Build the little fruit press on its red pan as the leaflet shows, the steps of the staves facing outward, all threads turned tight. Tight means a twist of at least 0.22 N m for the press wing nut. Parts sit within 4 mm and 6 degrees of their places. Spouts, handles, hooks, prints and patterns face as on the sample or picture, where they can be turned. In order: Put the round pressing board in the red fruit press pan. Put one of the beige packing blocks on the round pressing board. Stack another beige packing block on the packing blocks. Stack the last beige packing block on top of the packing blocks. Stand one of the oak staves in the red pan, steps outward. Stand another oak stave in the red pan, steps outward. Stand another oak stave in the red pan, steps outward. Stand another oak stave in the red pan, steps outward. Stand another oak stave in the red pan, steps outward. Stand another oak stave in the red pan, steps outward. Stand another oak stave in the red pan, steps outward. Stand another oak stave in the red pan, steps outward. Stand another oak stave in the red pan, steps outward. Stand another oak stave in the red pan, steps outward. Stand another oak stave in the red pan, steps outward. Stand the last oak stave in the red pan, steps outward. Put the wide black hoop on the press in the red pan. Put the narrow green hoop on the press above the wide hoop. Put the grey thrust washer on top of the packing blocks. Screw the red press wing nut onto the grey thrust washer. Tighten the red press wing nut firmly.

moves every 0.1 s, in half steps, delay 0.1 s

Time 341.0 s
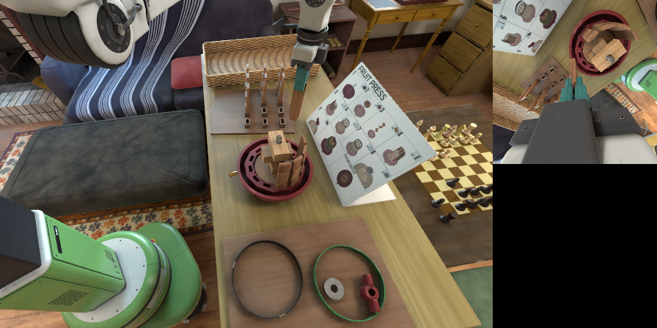C555 R539598380500600500448500414008e469541427

R509526450500554500500e534508486
R505568472500532500500e521534488
R502588489500514500500e507552493
R502588496e501550494
R500590500e497552495
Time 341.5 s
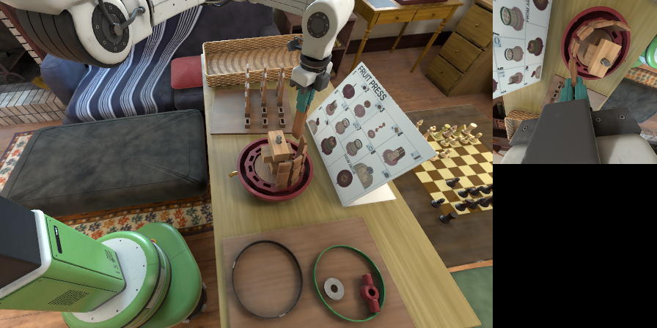C555 R541611371500600500422500438008e477546424

R498580501e497544495
R498560501e497534495
R500538500e498522497
R500516500e499510498
hold
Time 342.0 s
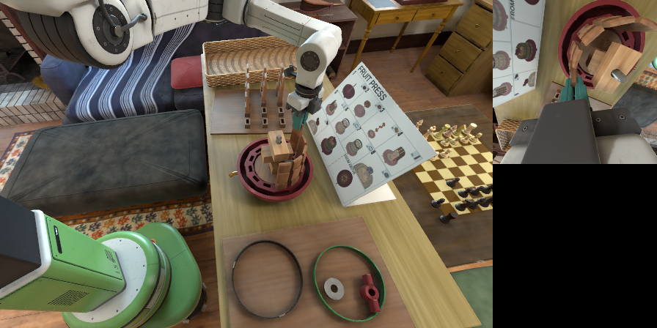C555 R541628371500600500422500438008e477556422

hold
hold
R499506498
R500516500
R500522500
R500522500
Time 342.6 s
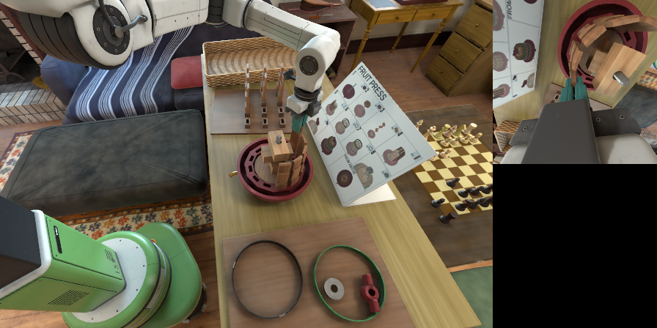C555 R541630371500600500422500438008e477558422

R500522500
R498526501
R498528501
R497528499e499510498
hold
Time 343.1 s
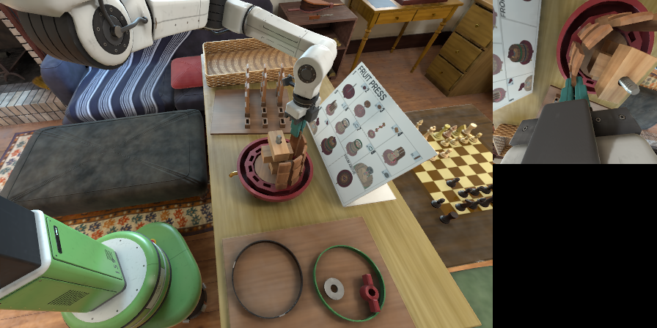C555 R541635371500600500422500438008e476561421

hold
R500504500
R500500500
R500498500
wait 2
R500498500500500500518
hold
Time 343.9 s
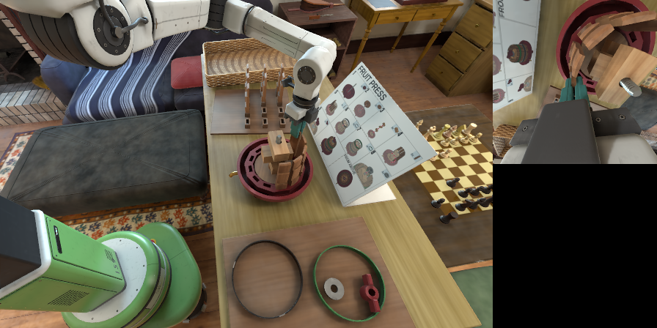C555 R541636371500600500422500438008e476561421

hold
hold
hold
hold
R500492500
R500480500
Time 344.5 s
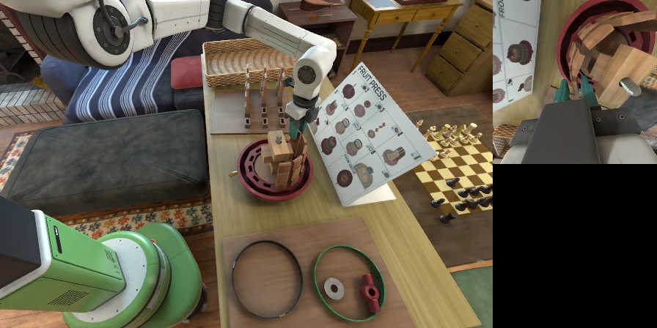C555 R541636371500600500422500438026e476561421

R500460500
R498438501500498500500
R488440518500480500500e481468515
R473464542500452500500e455480523
R461488560500432500500e435498525
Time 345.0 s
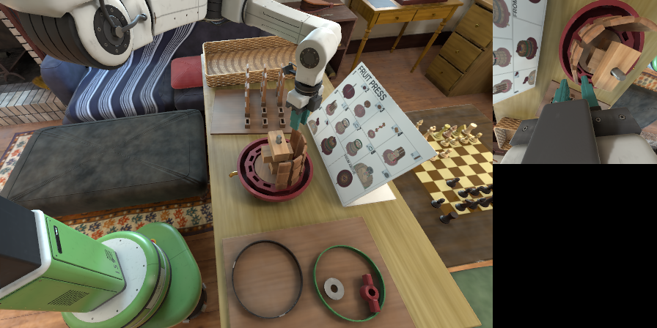C555 R540625373500600500425500433026e475555423

R457500568500424500500e426506524
R455504569500424500500e424508520
R456504571500422500500e426508516
R456502571500422500500
R456504571500422500500
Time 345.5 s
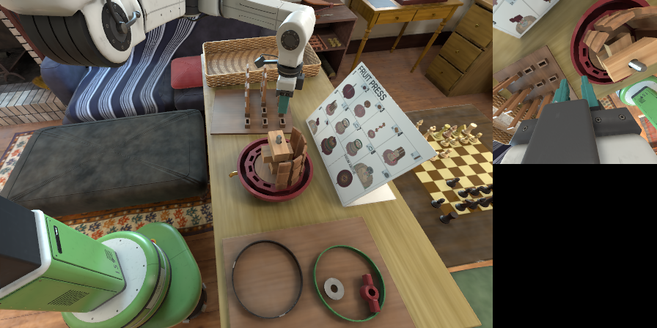C555 R529624390500600500483500401026e456556429

R455504569500422500500
R457504568500422500500e436506502
R458502570500424500500
R456502571500424500500
R455502569500422500500
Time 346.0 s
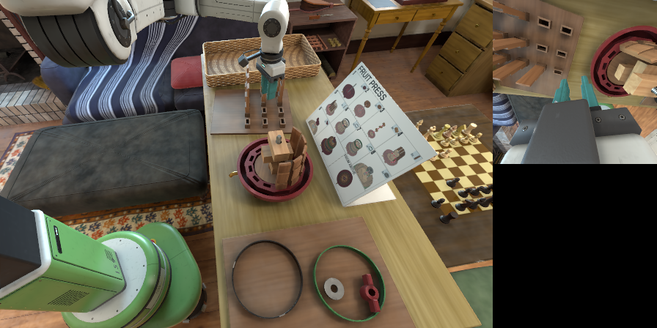C555 R518625409500600500552500415026e438559430

R455504569500422500500e449508493
R458504570501422502500
R456502571501422502500
R459506564500430500500
R464512554500440500500e467510491
